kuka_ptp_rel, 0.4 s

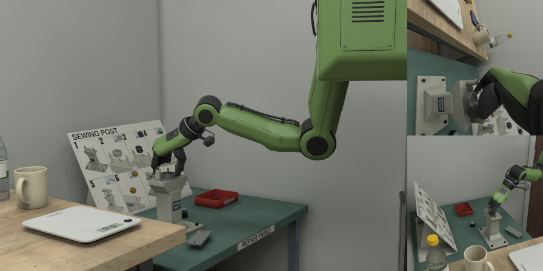R joints 4 17 107 -67 -19, 522 -304 957, 15 -47 -87, 96 27 2, 22, tips 15 20 124, 15 70 126, 6 45 63, -10 43 56. Torso joints 840. Base. Camera 161 1093 1265, 18 -97 -14, -98 -18 -2

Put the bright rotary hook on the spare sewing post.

PTP_REL {A1 -0.09, A2 -0.13, A3 -0.26, A4 0.34, A5 -0.06}
GRIP(8.0)
SET_thumb({thumb_x -0.3, thumb_y -9.2, thumb_z 1.6})
SET_index({index_x -0.9, index_y 8.9, index_z 2.5})
